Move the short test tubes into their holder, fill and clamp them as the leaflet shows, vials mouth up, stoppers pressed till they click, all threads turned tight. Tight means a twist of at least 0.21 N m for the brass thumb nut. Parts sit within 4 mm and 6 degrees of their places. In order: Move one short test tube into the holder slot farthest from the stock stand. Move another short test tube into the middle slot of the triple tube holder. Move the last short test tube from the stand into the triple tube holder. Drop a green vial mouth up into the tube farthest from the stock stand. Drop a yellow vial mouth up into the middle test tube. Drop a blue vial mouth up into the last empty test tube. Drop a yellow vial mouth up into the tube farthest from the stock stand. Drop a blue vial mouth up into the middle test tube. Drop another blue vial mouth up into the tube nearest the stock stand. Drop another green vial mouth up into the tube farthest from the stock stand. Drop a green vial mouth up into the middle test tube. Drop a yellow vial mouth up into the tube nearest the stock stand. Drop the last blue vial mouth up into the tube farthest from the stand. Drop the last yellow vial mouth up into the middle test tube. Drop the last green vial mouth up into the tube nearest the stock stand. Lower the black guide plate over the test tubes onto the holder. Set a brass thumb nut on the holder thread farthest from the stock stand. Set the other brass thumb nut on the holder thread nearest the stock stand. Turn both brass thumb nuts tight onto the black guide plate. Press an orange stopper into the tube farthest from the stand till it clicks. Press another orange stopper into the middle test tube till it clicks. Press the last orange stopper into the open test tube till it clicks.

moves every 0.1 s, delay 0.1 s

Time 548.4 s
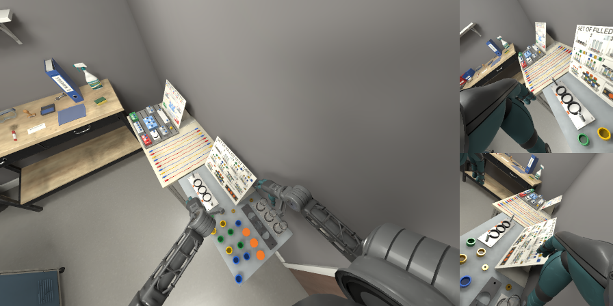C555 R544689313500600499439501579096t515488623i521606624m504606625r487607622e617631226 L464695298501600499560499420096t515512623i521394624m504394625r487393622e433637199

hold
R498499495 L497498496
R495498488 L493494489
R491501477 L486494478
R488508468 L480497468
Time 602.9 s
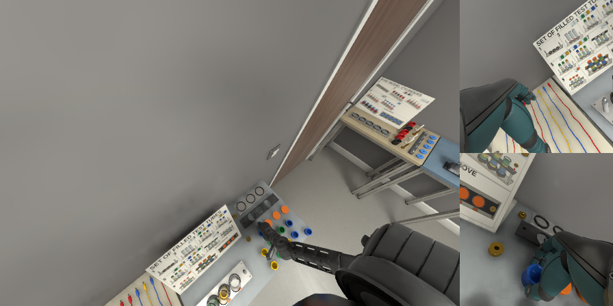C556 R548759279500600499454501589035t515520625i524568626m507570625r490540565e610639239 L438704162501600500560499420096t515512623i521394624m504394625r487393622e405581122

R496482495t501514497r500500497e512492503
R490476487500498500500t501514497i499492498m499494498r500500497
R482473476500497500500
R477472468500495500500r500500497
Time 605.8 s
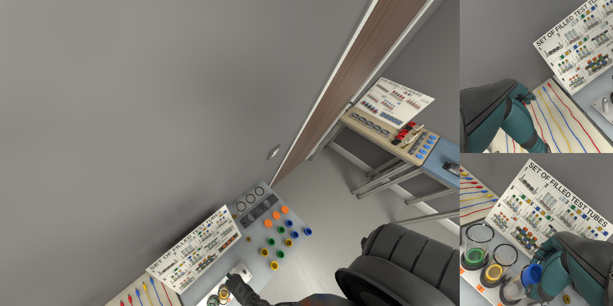C556 R506727222500600498426501568035t514520625i524569626m506571625r490543556e604637219 L438704162501600500560499420096t515512623i521394624m504394625r487393622e405581122

R501492501t501493500i500511500m500508500r500498504
R505486503t501497500i500508500m500506500r500497506
R516487511500501500500r500497507
R527494520500502500500t500501500i499500500r500499506
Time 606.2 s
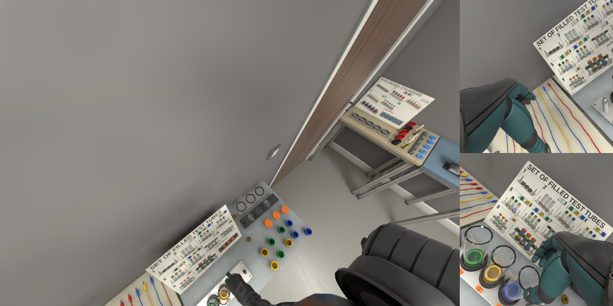C556 R506724222500600498426501568050t515514624i524579626m506578625r490541559e606636219 L438704162501600500560499420096t515512623i521394624m504394625r487393622e405581122

R534506525500504500500m501500500r500501504
R536516526501505500500
R534523525501505500500e515495516
R533528524500504500500r500500501
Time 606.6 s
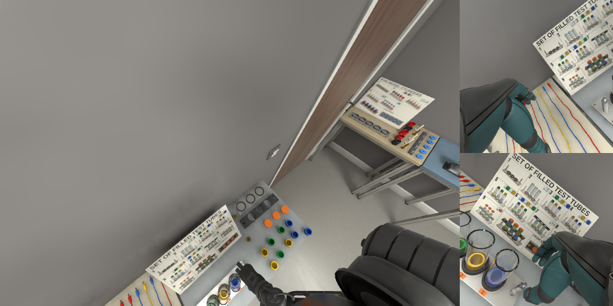C556 R520725232500600499430501571049t515515624i523579626m506579625r490540565e616631224 L438704162501600500560499420096t515512623i521394624m504394625r487393622e405581122

R533530525500504500500
R533529524500505499500
R533529523501505499500
R531528523501504500500
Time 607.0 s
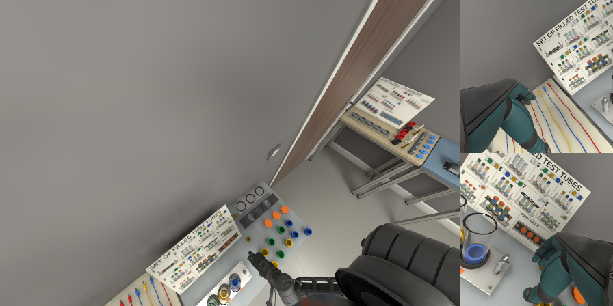C556 R534737242500600498435501576049t515515624i523579626m507579625r490540566e619630230 L438704162501600500560499420096t515512623i521394624m504394625r487393622e405581122

R528525521500503500500
R524521518500502500500
R518516513
R512511508500501500500
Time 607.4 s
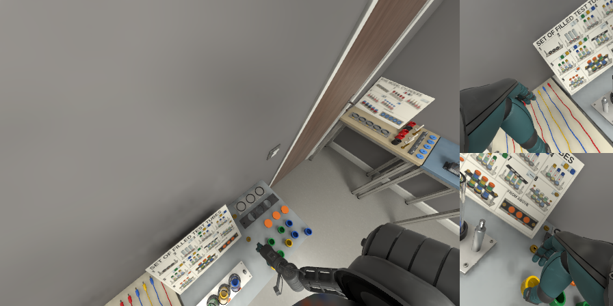C556 R546748252500600499439501579049t515515624i523579626m507579625r490540566e620631233 L438704162501600500560499420096t515512623i521394624m504394625r487393622e405581122

R506505504
hold
hold
R500500500
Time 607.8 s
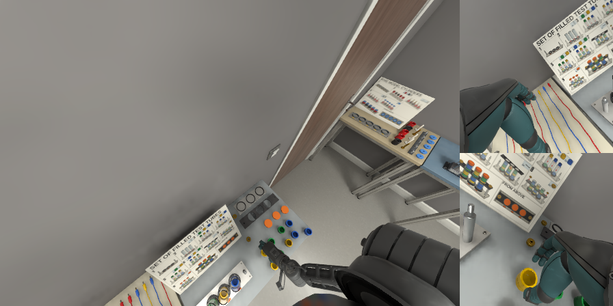C556 R549751254500600499439501579049t515515624i523579626m507579625r490540566e620631234 L438704162501600500560499420096t515512623i521394624m504394625r487393622e405581122

R500501500
R500506500e496503503
R499511500e493506503
R499515500
R500516500t500505500i500494500m500495500
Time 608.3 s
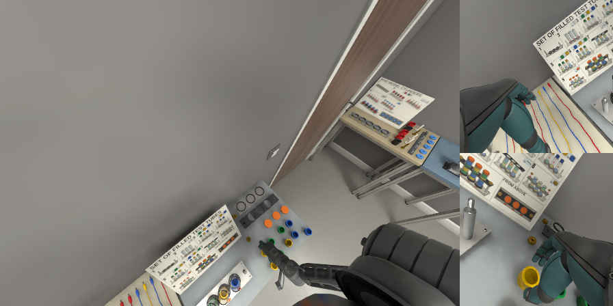C556 R549754254500600499439501579049t515515624i523579626m507579625r490540566e618632235 L438704162501600500560499420096t515512623i521394624m504394625r487393622e405581122

R500512500
R500507500t500505500i500494500m500495500
Rt500504500i500494500m500495500
Rt500504500i500494500m500495500
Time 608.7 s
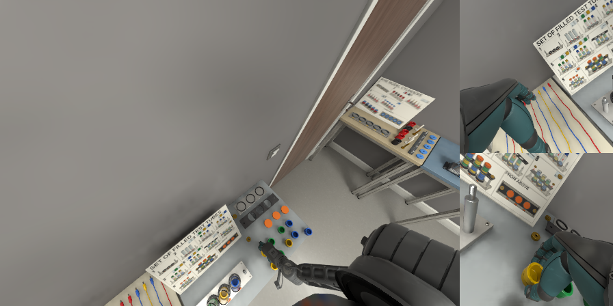C556 R549759254500600499439501579038t515520624i523572626m507574625r490540566e614635235 L438704162501600500560499420096t515512623i521394624m504394625r487393622e405581122

Rt500501500i500498500m500495500
Ri500497500m500499500
Rt500507499i500496499m500498499r500500499
R500499500t501513497i499493498m500497498r500500497
R498491499t501515497i499493498m499495498
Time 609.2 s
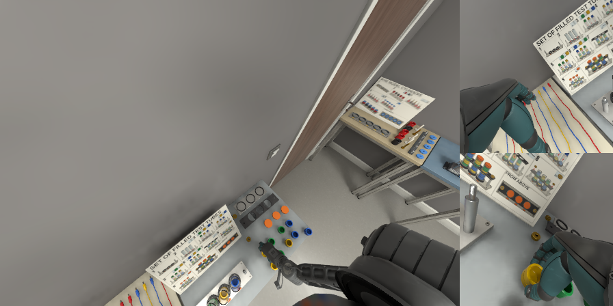C556 R549759254500600499439501579035t515519625i524569626m507570625r490540566e614635235 L438704162501600500560499420096t515512623i521394624m504394625r487393622e405581122

R496481498i499493498r500500497
R489473492500498499500i499491498m500494498r500500497
R481468485500497500500r500500497
R473465479500496500500r500500497
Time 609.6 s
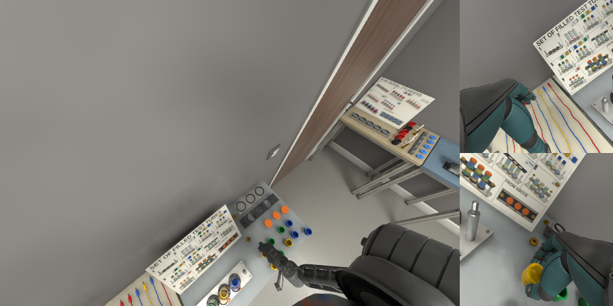C556 R547752252501600499438501579033t515521624i524569626m506570625r490540562e618632233 L438704162501600500560499420096t515512623i521394624m504394625r487393622e405581122

R470464477500495500500e505494495
R468463477500494500500t502514497i499492498m499494499r500501497e503496497
R469463476500493500500
R469463476500492500500
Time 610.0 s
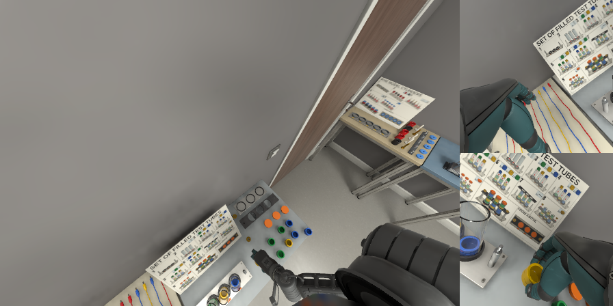C556 R535736243501600499433501574033t515521624i524569626m506570625r490541559e621629231 L438704162501600500560499420096t515512623i521394624m504394625r487393622e405581122

R468464476500492500500r500501498
R466466476500492500500
R465469474500491501500
R462478472500490501500e483512493
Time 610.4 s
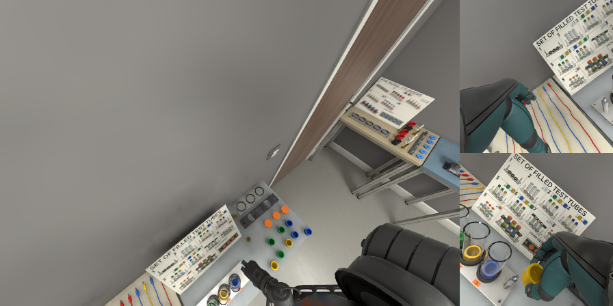C556 R521721232501600499425501566033t515521624i524569626m506570625r490542556e619630227 L438704162501600500560499420096t515512623i521394624m504394625r487393622e405581122

R460488469500489500500e475516492
R457496468500489500500e469518490
R457501467500489500500
R458507468499490500500
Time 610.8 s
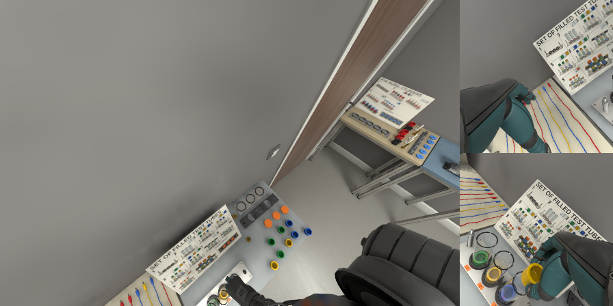C556 R504715220501600500415501553033t515521624i524569626m506570625r490542556e609636223 L438704162501600500560499420096t515512623i521394624m504394625r487393622e405581122

R459511469499491500500
R463512472500493501500
R469511476500495501500
R477509482499497500500
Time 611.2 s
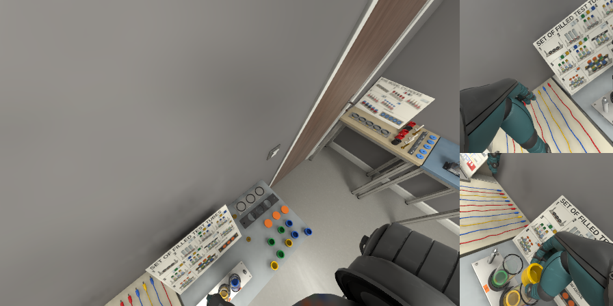C556 R487719206501600500409501542033t515521624i524569626m506570625r490542556e593642218 L438704162501600500560499420096t515512623i521394624m504394625r487393622e405581122

R485507489499498500500
R493503495
R498501498
hold
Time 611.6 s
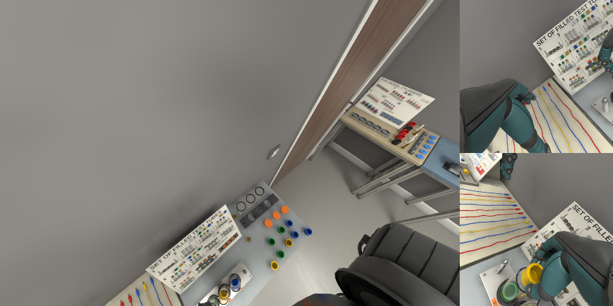C556 R480722201501600500408501538033t515521624i524569626m506570625r490542556e585643216 L438704162501600500560499420096t515512623i521394624m504394625r487393622e405581122

hold
R500505500
R500510500501500500500
R500511500
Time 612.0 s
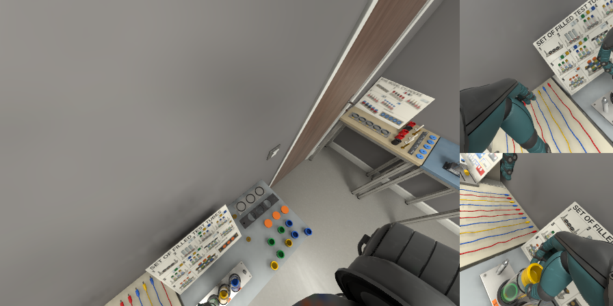C556 R479722201500600499408501538033t515521624i524569626m506570625r490542556e585643216 L438704162501600500560499420096t515512623i521394624m504394625r487393622e405581122

R500509500t501510499i499494499m500496499r500501500
R500507501t500503500i500498500m500499500
R500505501t500499500i500501500m500501500r500499500
R500503500t500497500i500503500m500503500r500499500
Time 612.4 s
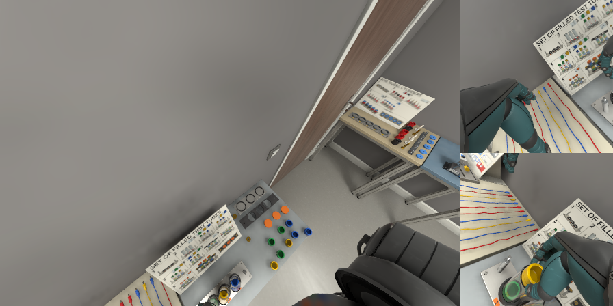C556 R479726201500600500408500538034t515520625i524569626m506570625r490543556e583644216 L438704162501600500560499420096t515512623i521394624m504394625r487393622e405581122

R501500500t500496500i500505500m500505500
R504494503t500493499i500509499m500509500r500499504
R509488507500501500500t500497500i500507500r500498507e514499505
R520489516500504500500i500504500m500504500r500499508e523497508
